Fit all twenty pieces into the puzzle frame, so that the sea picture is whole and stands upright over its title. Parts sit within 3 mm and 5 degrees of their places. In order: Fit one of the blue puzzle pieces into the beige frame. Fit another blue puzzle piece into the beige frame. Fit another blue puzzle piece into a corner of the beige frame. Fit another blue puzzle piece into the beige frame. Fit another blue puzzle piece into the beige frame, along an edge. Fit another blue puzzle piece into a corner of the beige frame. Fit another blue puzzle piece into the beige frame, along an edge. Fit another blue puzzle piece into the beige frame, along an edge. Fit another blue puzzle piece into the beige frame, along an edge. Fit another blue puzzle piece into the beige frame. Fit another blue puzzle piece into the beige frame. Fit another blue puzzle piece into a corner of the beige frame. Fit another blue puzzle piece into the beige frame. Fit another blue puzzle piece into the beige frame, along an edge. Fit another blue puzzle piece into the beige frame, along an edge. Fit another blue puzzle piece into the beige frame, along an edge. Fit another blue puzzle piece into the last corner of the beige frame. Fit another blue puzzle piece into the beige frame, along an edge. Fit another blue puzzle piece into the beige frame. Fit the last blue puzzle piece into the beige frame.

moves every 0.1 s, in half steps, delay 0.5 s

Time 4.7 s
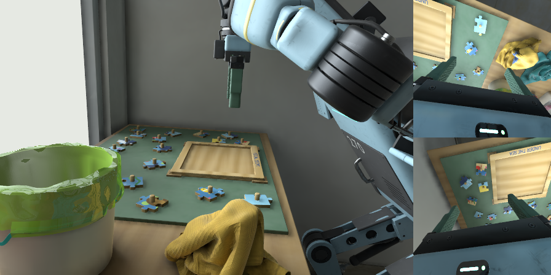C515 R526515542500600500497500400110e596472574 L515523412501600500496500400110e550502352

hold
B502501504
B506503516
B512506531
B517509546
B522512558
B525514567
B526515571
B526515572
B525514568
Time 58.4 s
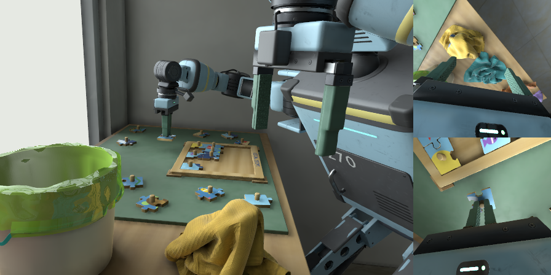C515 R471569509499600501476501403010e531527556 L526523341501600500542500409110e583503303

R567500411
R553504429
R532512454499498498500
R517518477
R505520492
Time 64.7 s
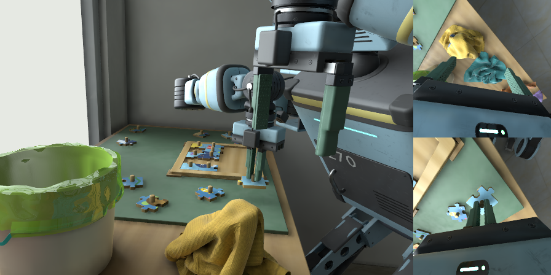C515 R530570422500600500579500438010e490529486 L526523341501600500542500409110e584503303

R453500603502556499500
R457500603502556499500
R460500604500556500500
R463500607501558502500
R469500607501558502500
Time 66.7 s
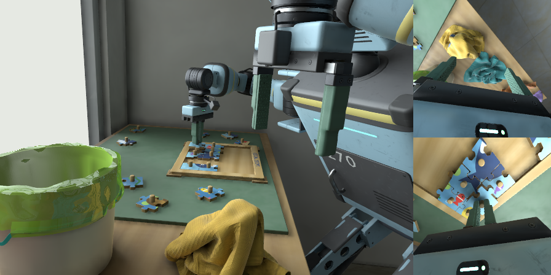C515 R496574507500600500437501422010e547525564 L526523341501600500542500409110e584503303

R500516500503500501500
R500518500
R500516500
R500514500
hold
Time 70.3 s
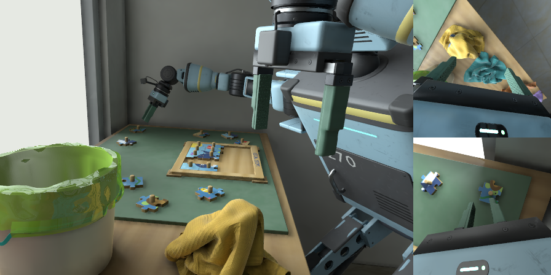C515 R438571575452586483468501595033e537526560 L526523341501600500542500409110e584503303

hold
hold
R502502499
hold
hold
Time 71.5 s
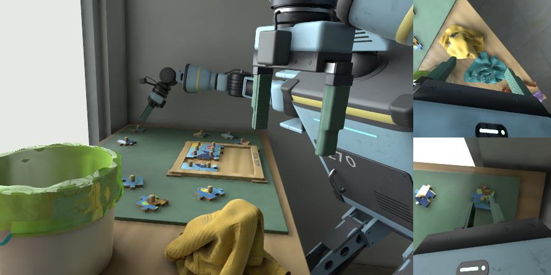C515 R435571578448585488478500597033e537527560 L526523341501600500542500409110e584503303

hold
R498502501
R500500500
R500496500
R500474500
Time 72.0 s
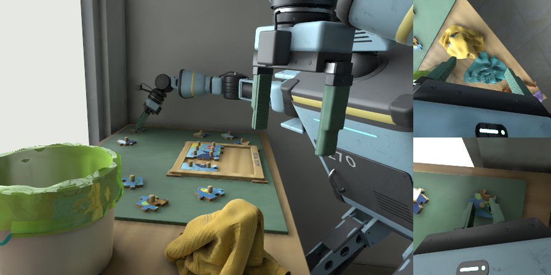C515 R431579577448585488478500597031e531529557 L526523341501600500542500409110e584503303

R502450499
R512448493500494500500
R524462485500488500500
R550480467500476500500
R576494451500462500500
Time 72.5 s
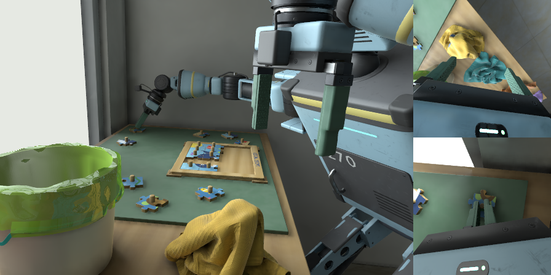C515 R431578577448585488478500597010e531529556 L526523341501600500542500409110e584503303

R596500437500452500500e587486534
R606500429497448499500
R610502428497444499500
R612502427499444498500
R613500426499444498500
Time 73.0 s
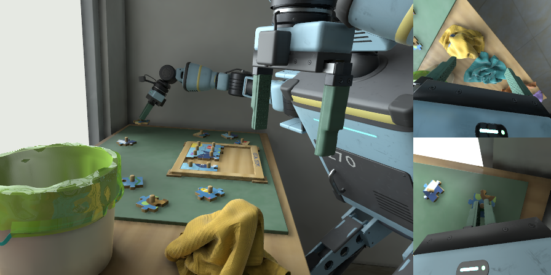C515 R438568572450585482465499594010e537526560 L526523341501600500542500409110e584503303

R612500427498444501500e569504507
R613500426498442501500e565508504
R613502426499444498500e558504500
R612502429499444498500e557504498
R610500429499444498500e550502497
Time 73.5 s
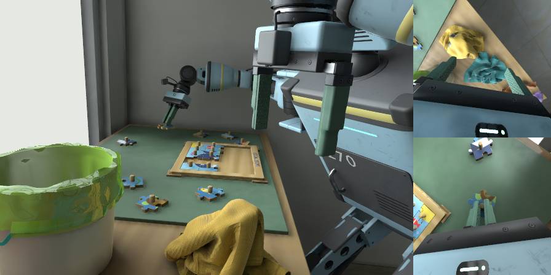C515 R467568553464585462426499567010e560523567 L526523341501600500542500409110e584503303

R612500429499444498500e547504495
R609500432499446498500e545504494
R601500437497450499500e540500494
R584502445497458499500e528502494
R559508463499470498500
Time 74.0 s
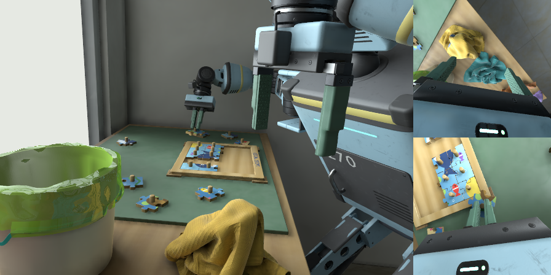C515 R497569534488585449402499522010e578523568 L526523341501600500542500409110e584503303

R533514479500482500500
R514518491
R503518497
R500512500
hold
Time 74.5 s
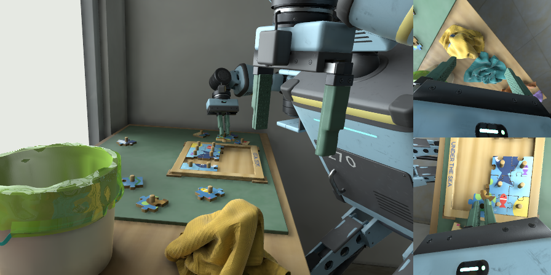C515 R522569518511585448402500479010e590524566 L526523341501600500542500409110e583503303

hold
hold
hold
hold
R498500501
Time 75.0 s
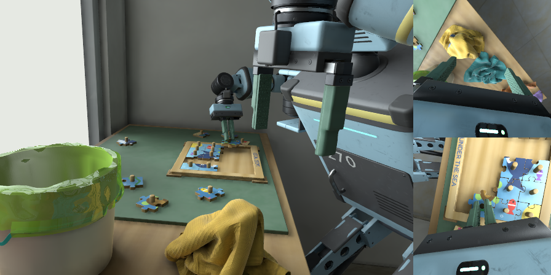C515 R525573516514585449403500474010e591524566 L526523341501600500542500409110e583503303

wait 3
R500504500499500498500
R500512500499502498500
R500518500
R501520502
R500516500e498508501
R500512500
R500506500
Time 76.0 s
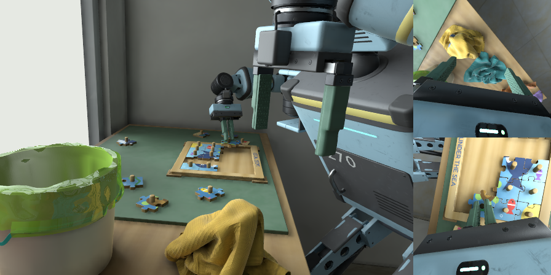C515 R525573516514585449403500474010e591524566 L526523341501600500542500409110e583503303

hold
hold
R500500500500500500523
hold
hold
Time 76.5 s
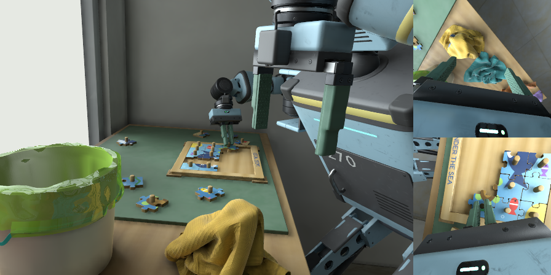C515 R525577516514585449403500475010e590525566 L526523341501600500542500409110e584503303

hold
R500490500
R500472500
R494464500502502499500
R484470504
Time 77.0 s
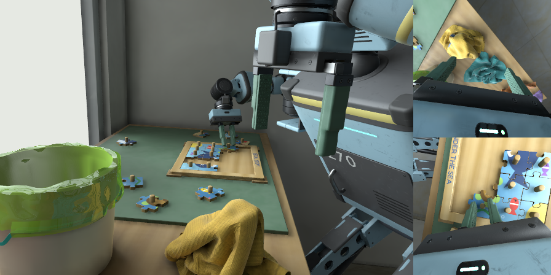C515 R525578516514585449403500475032e591525566 L526523341501600500542500409110e584503303

R458482507504506500500e464500507
R428494512507512502500e440502509
R401498515509516501500e416502510
R385500517510520503500
R378500517511522502500
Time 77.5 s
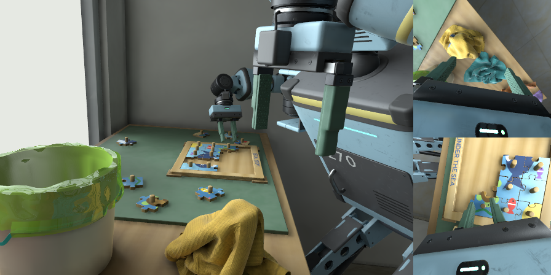C515 R524573516513585449403501475033e590524566 L526523341501600500542500409110e584503303

R377500518511522502500
R373502519513522501500
R375502520513520501500
R373500521513520501500
R373500521513522501500
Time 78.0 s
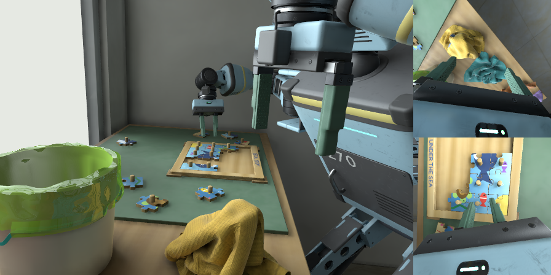C515 R504570519507588453401501487033e573523568 L526523341501600500542500409110e584503303

R375500520513522500500
R377500520513522500500
R379502519513522500500
R391502517513518500500e407506428
R416502514511514500500e423494435
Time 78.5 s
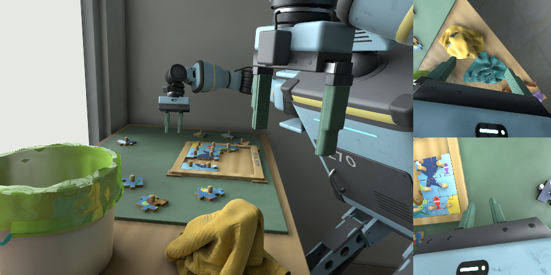C515 R470571524499593463400501506033e545524563 L526523341501600500542500409110e584503303

R444498510507510502500
R470502507504506500500
R489500504
hold
hold
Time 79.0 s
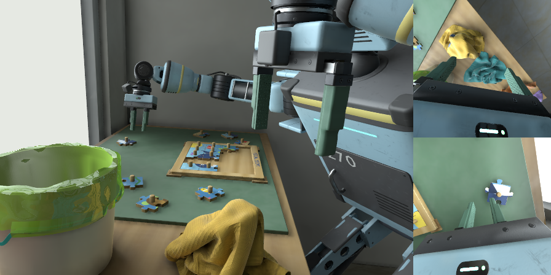C515 R439571529495596473403501525033e517529546 L526523341501600500542500409110e584503303

hold
R497514499
R497526497
R496534495
R497534492
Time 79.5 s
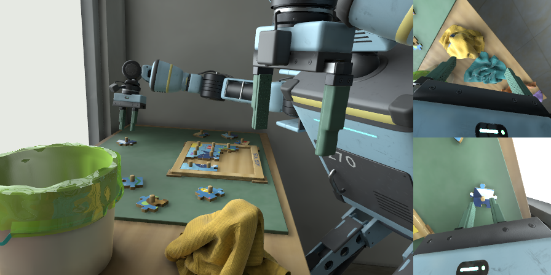C515 R431571530493597477404501529033e510528539 L526523341501600500542500409110e583503303

R497528492
R499518496500500500467
hold
hold
hold
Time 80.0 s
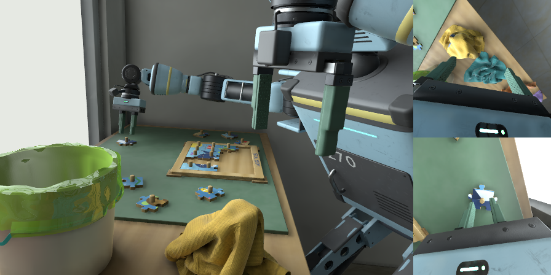C515 R430576530493597477404500529033e510530539 L526523341501600500542500409110e583503303

R499500498
hold
R500496500
R501474502
R502450499
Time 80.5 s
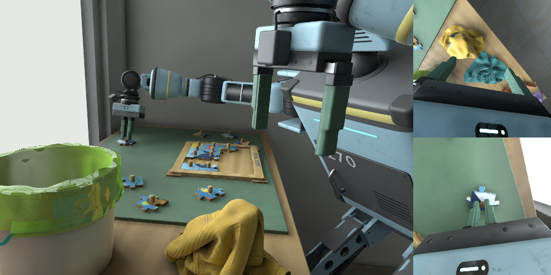C515 R430580529493597477404500529011e510531539 L526523341501600500542500409110e583503303

R511446494500492500500
R524458485500482500500
R548476469500464500500
R573492454500444500500
R591500441500430500500
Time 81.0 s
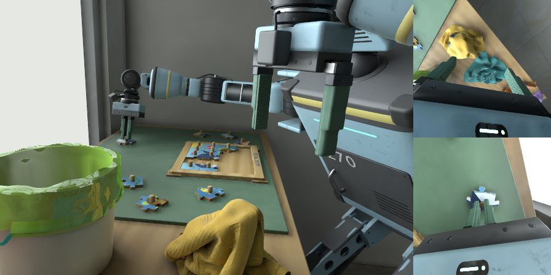C515 R430578529493597477404500529010e510531539 L526523341501600500542500409110e583503303

R600500435499422498500
R605500432499420498500
R607502431499418498500
R605502432499418498500
R607502431499416498500
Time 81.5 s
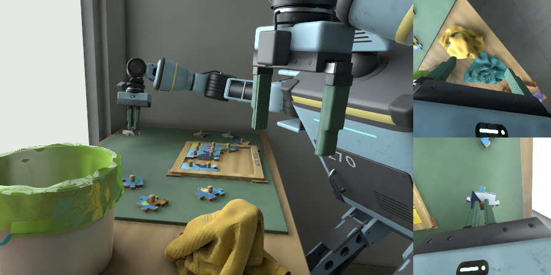C515 R440569522499597476400500503010e515529545 L526523341501600500542500409110e583503303

R605500432499418498500
R603500432499418498500
R603502432499418498500e487496494
R603502432501420497500e480498486
R594500438501426497500e472500481
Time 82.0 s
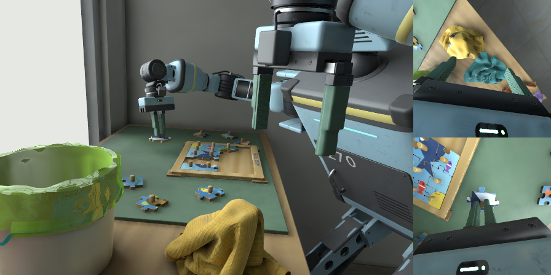C515 R467569504515597482424500435010e524529552 L526523341501600500542500409110e583503303

R579502448499436498500
R551508466499458498500
R529516481499476498500
R512520491
R503520497
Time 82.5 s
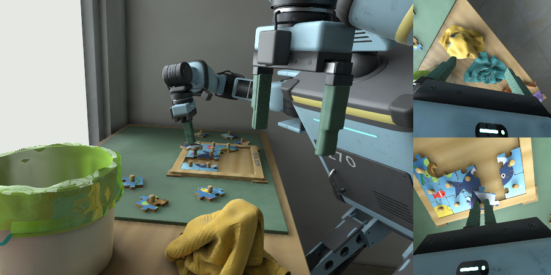C515 R495569487523597498489500401010e523528551 L526523341501600500542500409110e583503303

R500512500500500500500
R500504500
hold
hold
R499506498
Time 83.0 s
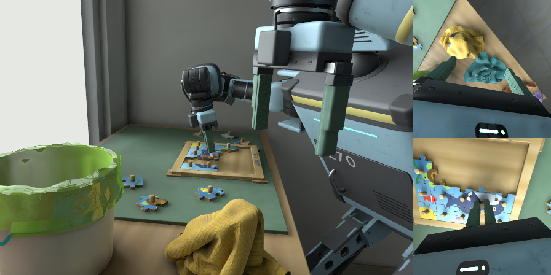C515 R508572478524597506523500403010e518529547 L526523341501600500542500409110e584503303

R497512499501500502500
R498518501
R500520500
R500518500
R500512500
R500506500
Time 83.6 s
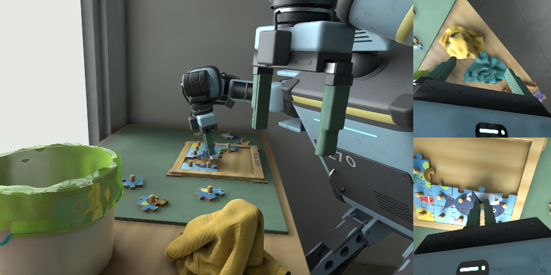C515 R508574478524597506523500403010e518530547 L526523341501600500542500409110e584503303

hold
hold
R500500500500500500523
hold
hold
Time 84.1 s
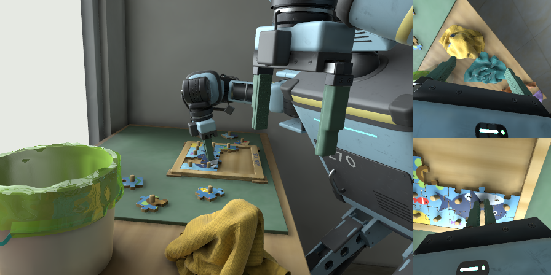C515 R508578478523597506524501403010e519531548 L526523341501600500542500409110e584503303

hold
R500490500 L504502494501506497460
R500472500 L515506484502518495460e516500490
R500460500 L533514462502540489460e536488482
R500456500 L556524437503566480460e559476476
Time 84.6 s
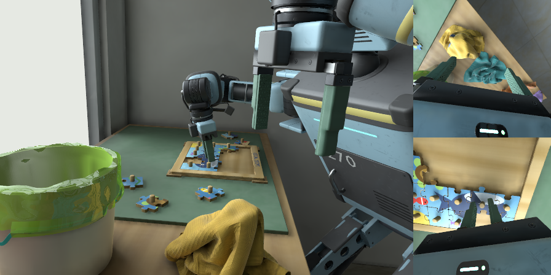C515 R508578478523597506524501403033e519531548 L526523341501600500542500409110e584503303

R500454500 L569530421500582472460e568470477
R500444500 L573532414497588469470e569462485
R501436502 L571530414493588470500e565462491
R501430502 L571530414490588472500e565470491
R502428499 L563528421487580477500e559482491
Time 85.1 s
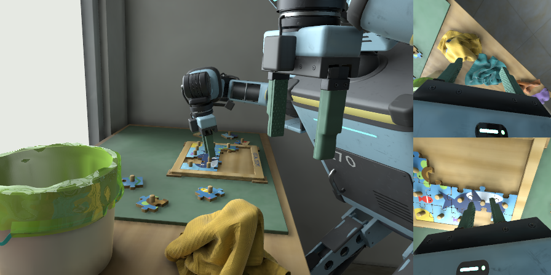C515 R507573478523597506523500403033e518530547 L530525337505600501528499404077e587502301

R502430499e487476488 L544520441487560483500e544494492
R500440500e495464491 L526512467490536491500e526500495
R498458501e500466496 L510504486494516496500
R500476500e501478497
R500490500e503488501 L500500500
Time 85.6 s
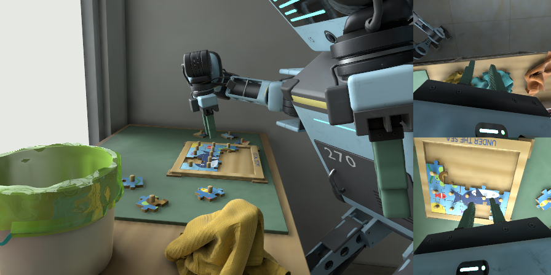C515 R507558478523597506523500403033e516526545 L549533315527595485451500413033e606493297

hold
hold
R500500500
B500500499
B500500495
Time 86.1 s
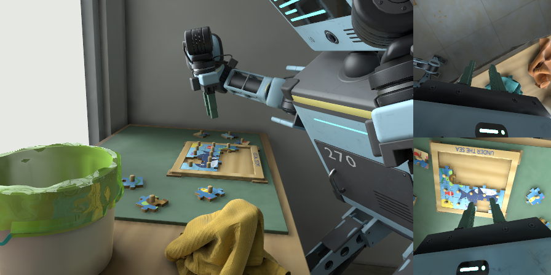C515 R508544478523597506523500403033e515519543 L556536307528591470427500432033e613493296

B500501487
B500503478
B500504468
B500505460
B500505451
B500506444
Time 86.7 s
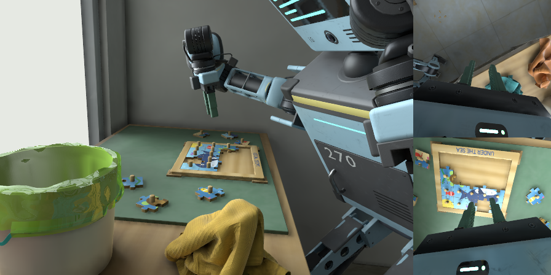C515 R508544479523597506523500403033e515518544 L555536307528591470427500432033e612493296

B500507437
B500508431
B500508426
B500508424
B500509420
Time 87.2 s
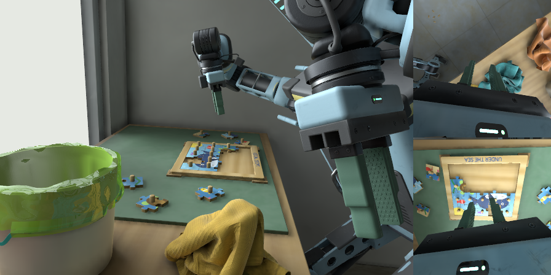C515 R515544491524597502510500401033e531518555 L540536315524591467419500442033e595493296

B501509419
B501509418
B500509418
B500509420
B500509423
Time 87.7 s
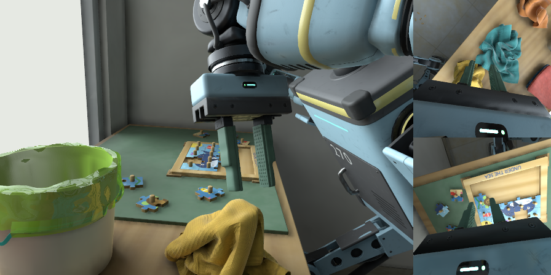C515 R534544513523597496484500401033e566518570 L512536336514591462406500465033e561493304

B500509427
R500500500 B501508431
B501507437
B500506444
B500505451
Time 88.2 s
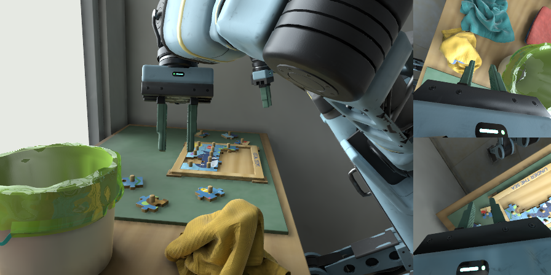C515 R562544531521597489455500411033e610518576 L488536369502591459400500495033e525493325

B500504458
B500504468
B500503477
B500502487
hold
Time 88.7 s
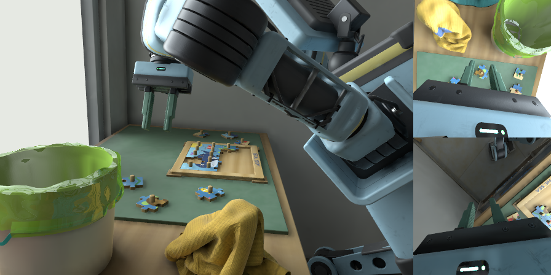C515 R588544539518597484435500424033e646518571 L477536400492591460402500520033e501493348

hold
R486504503500488500500 L500512500
R469508507500472500500 L499528498
R442516515500448500500 L499552496
R418522522499424498500 L498574494
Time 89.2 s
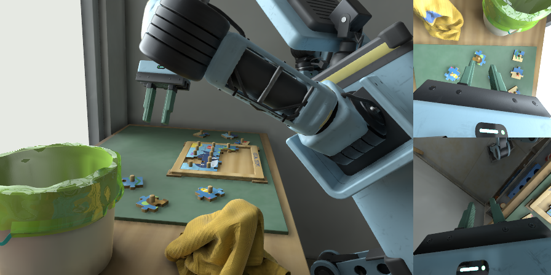C515 R600543541516597483427500432033e661518566 L474536415488591461405500530033e493493360

R399528527499408498500e398466506 L496592495500498500500e489530493
R389530528500400500500e399452497 L496600495
R388530531503396501500e402454489 L498594494
R386530531503396501500e403476487 L500582494e485552495
R387532529500396500500e410482482 L499558496502498499500e488544496
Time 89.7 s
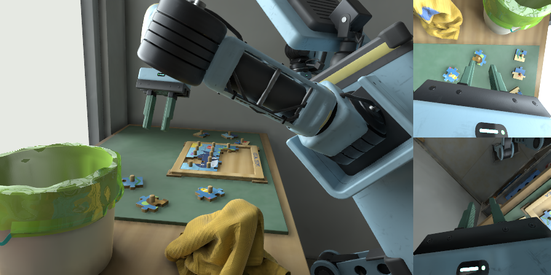C515 R594545542519597486443500418033e653518568 L474542414487591461405500530033e492495359

R385534530500396500500e416490480 L499536498
R383530530501396502500e422502480 L500514500
R385532530501396502500e431512481
R383530530501396502500e435514479
R385532530501396502500e440520482
